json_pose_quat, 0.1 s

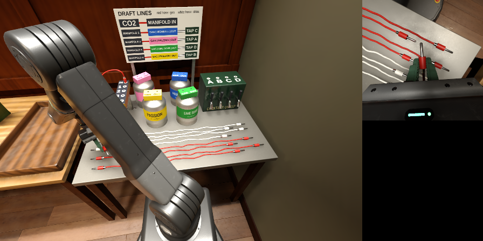R 352 339 90, -22 -18 -96, -59 80 -1, 15. Base. Head -2 45. Camera -88 -1 697, 71 -3 -71, -4 -100 0
{"arm": {"position": [0.352, 0.339, 0.090], "rotation": [0.135, 0.309, -0.940, 0.049], "gripper": 0.015}, "base": [0.000, 0.000, 0.000], "head": [-0.043, 0.786]}

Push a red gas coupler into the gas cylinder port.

{"arm": {"position": [0.366, 0.338, 0.138], "rotation": [0.084, 0.292, -0.952, 0.044], "gripper": 0.000}}
